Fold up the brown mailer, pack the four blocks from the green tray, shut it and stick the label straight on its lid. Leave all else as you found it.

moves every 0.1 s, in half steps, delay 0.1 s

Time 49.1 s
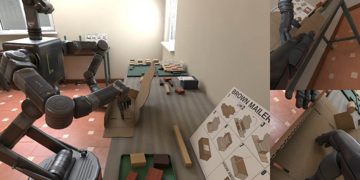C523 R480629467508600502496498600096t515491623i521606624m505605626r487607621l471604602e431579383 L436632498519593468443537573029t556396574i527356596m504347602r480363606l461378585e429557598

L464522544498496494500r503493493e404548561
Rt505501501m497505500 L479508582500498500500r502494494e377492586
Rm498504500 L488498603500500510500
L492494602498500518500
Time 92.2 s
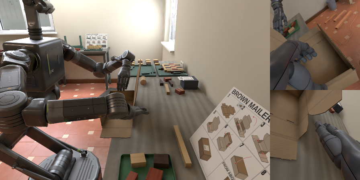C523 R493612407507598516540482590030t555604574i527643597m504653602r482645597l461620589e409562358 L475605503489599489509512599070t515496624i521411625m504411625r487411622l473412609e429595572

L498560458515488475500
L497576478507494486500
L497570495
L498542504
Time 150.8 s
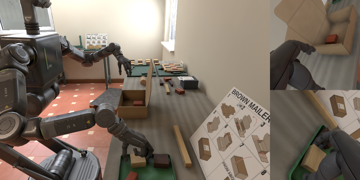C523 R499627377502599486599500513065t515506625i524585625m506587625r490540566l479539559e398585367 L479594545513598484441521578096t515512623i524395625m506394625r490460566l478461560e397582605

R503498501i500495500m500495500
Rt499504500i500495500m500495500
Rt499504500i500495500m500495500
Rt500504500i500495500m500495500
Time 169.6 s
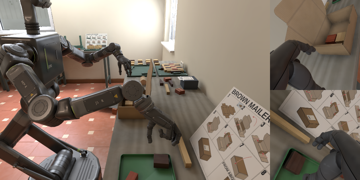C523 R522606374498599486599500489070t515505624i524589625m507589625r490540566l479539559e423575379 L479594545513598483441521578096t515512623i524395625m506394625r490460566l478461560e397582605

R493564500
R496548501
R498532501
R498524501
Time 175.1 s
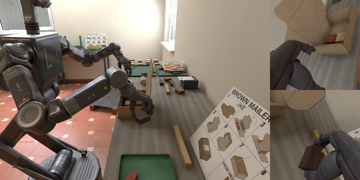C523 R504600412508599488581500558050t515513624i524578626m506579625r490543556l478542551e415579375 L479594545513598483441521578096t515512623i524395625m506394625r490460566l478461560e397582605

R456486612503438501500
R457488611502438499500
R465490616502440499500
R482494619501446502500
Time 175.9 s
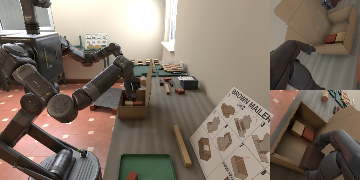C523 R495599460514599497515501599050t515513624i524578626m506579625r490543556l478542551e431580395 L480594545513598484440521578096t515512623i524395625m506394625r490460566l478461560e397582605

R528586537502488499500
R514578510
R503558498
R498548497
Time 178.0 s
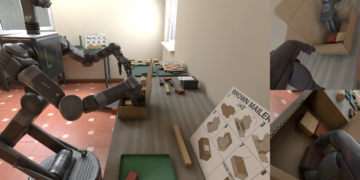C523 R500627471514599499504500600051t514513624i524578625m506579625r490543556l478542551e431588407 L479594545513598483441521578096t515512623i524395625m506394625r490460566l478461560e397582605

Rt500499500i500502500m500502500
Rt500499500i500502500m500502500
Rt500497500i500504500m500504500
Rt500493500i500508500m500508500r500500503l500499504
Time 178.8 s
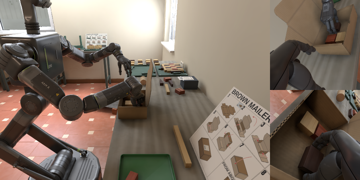C523 R501627471514599499504500600068t514505624i524588626m506588625r490541560l478540554e431588407 L479594545513598483441521578096t515512623i524395625m506394625r490460566l478461560e397582605

Rr500500502l500500502
R499480498r500500502
R499458498l500500501
R499442498l501500501
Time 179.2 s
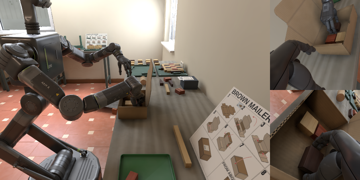C523 R500626471514599499504500600069t514505624i524588625m506588625r490541565l478540558e431587407 L480594545513598483441521578096t515512623i524395625m506394625r490460566l478461560e397582605

R497438499r500499501
R491422494500504500500
R480402489500508500500l500499501
R472408466500522500500
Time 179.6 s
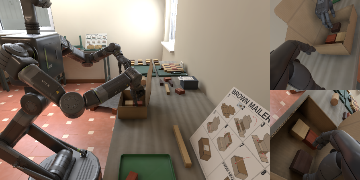C523 R500613471514599499505500600069t514505624i524588625m506588625r490540566l479540559e434583405 L480594545513598483441521578096t515512623i524395625m506394625r490460566l478461560e397582605

R467436438500542500500
R469466419501554502500
R474480412501558502500
R477490406500558500500
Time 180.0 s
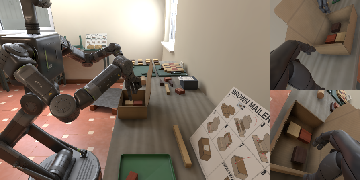C523 R494598460514599496531500595069t514505624i524588625m506588625r490540566l478539559e429582393 L479594545513598483441521578096t515512623i524395625m506394625r490460566l478461560e397582605

R483496400500558500500
R488500390500558500500
R496504384500554500500
R499506382500552500500
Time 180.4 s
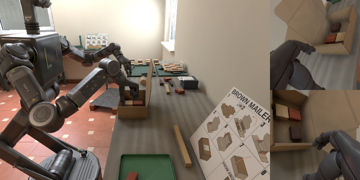C523 R491597439511599491567500574069t514505624i524588625m506588625r490540566l478539559e418583380 L479594545513598483441521578096t515512623i524395625m506394625r490460566l478461560e397582605

R502508378498552501500
R502508378498550501500
R503508380500550500500
R502508382500550500500
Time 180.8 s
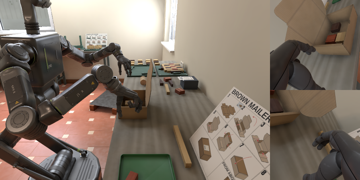C523 R492599413506599487590500544069t514505624i524588625m506588625r490540566l478539559e407581370 L479594545513598483441521578096t515512623i524395625m506394625r490460566l478461560e397582605

R503508380498550501500
R503508380498550501500
R503508380500550500500
R503508380500550500500
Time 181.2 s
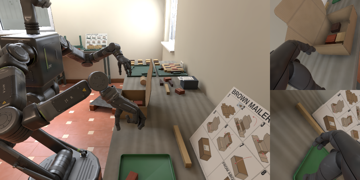C523 R492601388501599486600500510069t514505624i524588625m506588625r490540566l478539559e400579364 L479594545513598483441521578096t515512623i524395625m506394625r490460566l478461560e397582605

R503508380497550499500
R503508380497550499500
R502508382497550499500
R501504417500536500500
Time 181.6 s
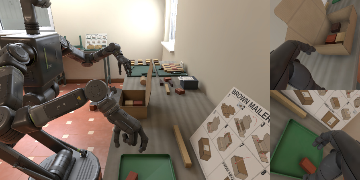C523 R493603363496599487596500474069t514505624i524588625m506588625r490540566l478539559e397577362 L479594545513598483441521578096t515512623i524395625m506394625r490460566l478461560e397582605

R500502461
hold
R499498503497500499500
hold
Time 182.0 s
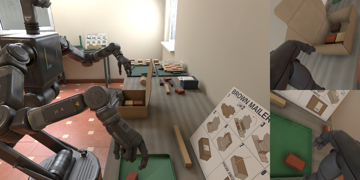C523 R494604352494599488591501459069t514505624i524588625m506588625r490540566l478539559e398576362 L479594545513598484441521578096t515512623i524395625m506394625r490460566l478461560e397582605

hold
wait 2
R499498503
hold
R499498503
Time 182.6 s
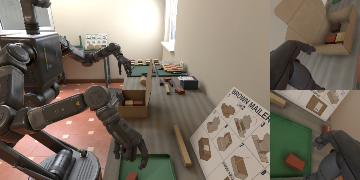C523 R494605352494599487591500458069t514505624i524588625m506588625r490540566l478539559e398576362 L479594545513598484441521578096t515512623i524395625m506394625r490460566l478461560e397582605

hold
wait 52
R498500501m500499500
R500518500t501506500i500494500m500495500
R502536499t501511500i500490500
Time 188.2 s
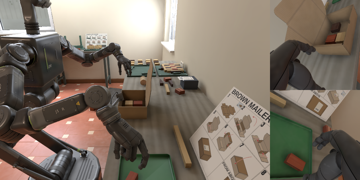C523 R494605352494599487591500459068t514505624i524588625m506588625r490540566l478539559e398576362 L479594545513598484441521578096t515512623i524395625m506394625r490460566l478461560e397582605

R502546499t500505500i500495500m500495500
R502546499t500504500i500495500m500495500
R500548500t500499500i500499500m500499500
R500546500t500507499i500496499m500497499r500501499l500500499
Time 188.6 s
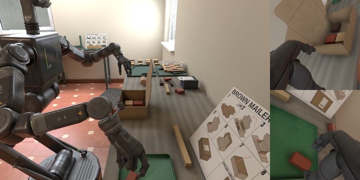C523 R494615352494599487591500458053t515512624i524580626m506581626r490540566l478539559e397579363 L479594545513598484441521578096t515512623i524395625m506394625r490460566l478461560e397582605

R500542500t500501500i500499500m500497500r500501500l501500500
R500534500t500505500i500497500m500496500
R498532501t500499500i500501500m500499500r500500501l500500501
R498528501
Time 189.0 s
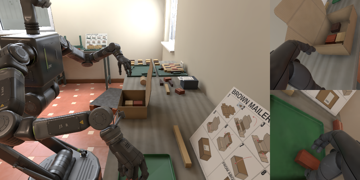C523 R494623352494599487591500459047t515515624i524578625m506578625r490541566l479539559e397582365 L479594545513598484441521578096t515512623i524395625m506394625r490460566l478461560e397582605

R500516500t500499500i500501500
R500504500
hold
R498498501
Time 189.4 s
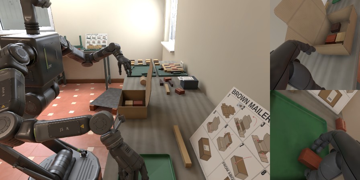C523 R494627352494599487591500459048t515515624i524578625m506578625r490540566l478539560e396584366 L479594545513598484441521578096t515512623i524395625m506394625r490460566l478461560e397582605

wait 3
Rt500505500i500496500m500496500
R498498501i500495500m500495500
R497498502t500505500i500495500
Rt500504500i500495500m500495500
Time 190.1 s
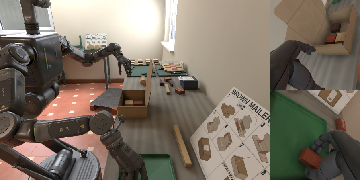C523 R494627352494599487591500459040t515519624i524574625m506574625r490540566l478539560e396584366 L479594545513598484441521578096t515512623i524395625m506394625r490460566l478461560e397582605

R496498501t500504500i500495500m500496500
Rt500504500i500495500m500495500
Rt500504500i500495500m500496500
R498496501t500504500i500495500m500496500
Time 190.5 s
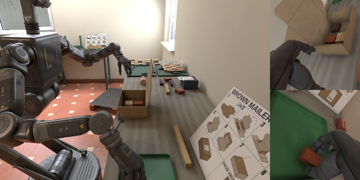C523 R494627352494599487591500458030t515524624i524568625m506569625r490540566l478539560e396584366 L479594545513598484441521578096t515512623i524395625m506394625r490460566l478461560e397582605

Rt500499500i500498500m500495500
Rt500501500m501500500
Rt501511498i499495499m500497499r500500498l501500499
Rt502522494i499491497m500494497r500500497l501500497
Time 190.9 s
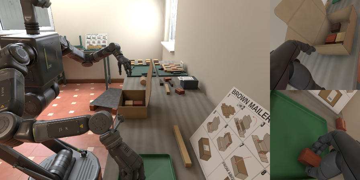C523 R494627352494599487591500459028t515523625i524566626m507567625r490540566l478539560e396584366 L479594545513598484441521578096t515512623i524395625m506394625r490460566l478461560e397582605

Rt502527491i498487496m499489495
R498488501t502525492m499488495r500500497l501500497
R498468501t502525492i498486496r500500497l501501497
R499436503500498500500r500500497e503474483
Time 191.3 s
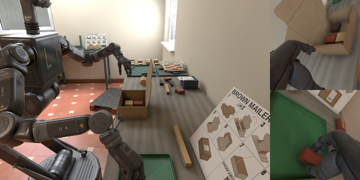C523 R494626352494599487591500459024t515527624i523566625m506566625r490540563l479539556e396584365 L479594545513598484441521578096t515512623i524395625m506394625r490460566l478461560e397582605

R499400506500496500500r500500497l500500498
R497394531500484500500r500500497l500500498
R492416571500466500500
R489450604501450502500r500501497l500501498
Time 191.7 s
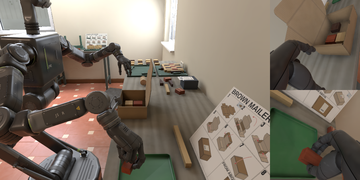C523 R493608356495599487594500466024t515527624i523566625m506566625r490540559l479540553e397578362 L479594545513598484441521578096t515512623i524395625m506394625r490460566l478461560e397582605

R487472620501440502500
R485484624500438500500
R485490624502438499500r499501499l500501499
R486490626503438501500
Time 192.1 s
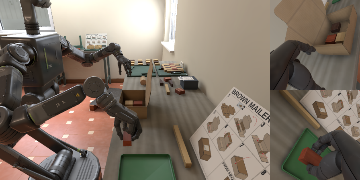C523 R491602381501599485600500507024t515527624i523566625m506566625r490541557l479541552e396577361 L479594545513598484441521578096t515512623i524395625m506394625r490460566l478461560e397582605

R487490627501436502500
R488488624500436500500r500502499
R488490624502436499500
R487490623503438501500
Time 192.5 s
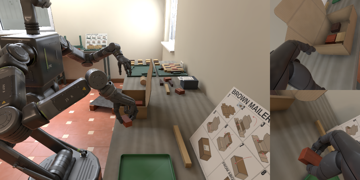C523 R488600407507599487586500550024t515527624i523566625m506566625r490543556l478541551e400579364 L479594545513598484441521578096t515512623i524395625m506394625r490460566l478461560e397582605

R487488623501438502500
R487488620500440500500
R488488624502438499500
R491492625503440501500
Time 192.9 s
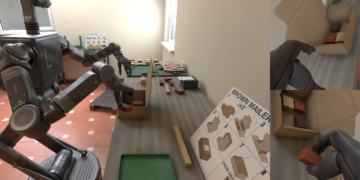C523 R486598429511599491561501579024t515527624i523566625m506566625r490543556l478541551e410581372 L479594545513598484441521578096t515512623i524395625m506394625r490460566l478461560e397582605

R493496625501444502500
R497504623500450500500
R501512623502454499500
R503538604502464499500
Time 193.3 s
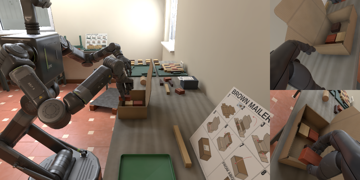C523 R485598459513599497520501598024t515527624i523566625m506566625r490543556l478541551e424583386 L480594545513598484440521578096t515512623i524395625m506394625r490460566l478461560e397582605

R501576569500476500500
R498590533500488500500
R497574509
R499552498
